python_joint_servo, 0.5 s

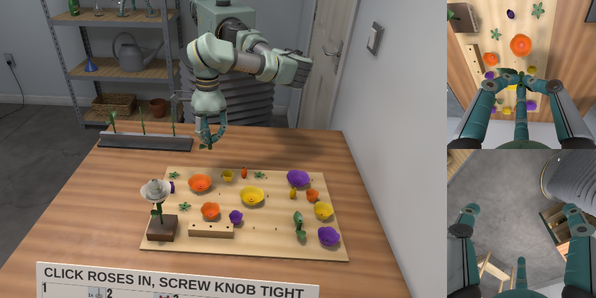R joints -1 136 8 108 -74 97 79, 348 -399 343, 0 0 -100, 0 100 0, 142, tips 0 -82 147, 71 41 147, -71 41 147. L joints 92 98 -74 100 -142 137 -136, 285 617 195, 1 6 -100, 9 -99 -5, 6, tips 0 10 146, 10 -6 146, -9 -5 146. Torso joints 314. Base. Camera 492 1307 672, -28 -76 -58, -94 34 0
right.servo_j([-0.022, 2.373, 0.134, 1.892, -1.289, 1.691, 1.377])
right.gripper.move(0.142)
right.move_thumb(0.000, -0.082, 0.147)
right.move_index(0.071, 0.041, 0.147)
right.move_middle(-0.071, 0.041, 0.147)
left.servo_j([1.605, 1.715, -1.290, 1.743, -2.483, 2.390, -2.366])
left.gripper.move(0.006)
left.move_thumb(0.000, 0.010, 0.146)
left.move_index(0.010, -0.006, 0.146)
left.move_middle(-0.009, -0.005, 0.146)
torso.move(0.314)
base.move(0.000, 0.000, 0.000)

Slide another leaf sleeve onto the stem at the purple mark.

right.servo_j([-0.020, 2.372, 0.133, 1.892, -1.289, 1.692, 1.377])
left.servo_j([1.589, 1.481, -1.187, 1.937, -2.478, 2.549, -2.236])
left.gripper.move(0.000)
left.move_thumb(0.000, 0.002, 0.142)
left.move_index(-0.001, 0.000, 0.140)
left.move_middle(0.001, 0.001, 0.140)
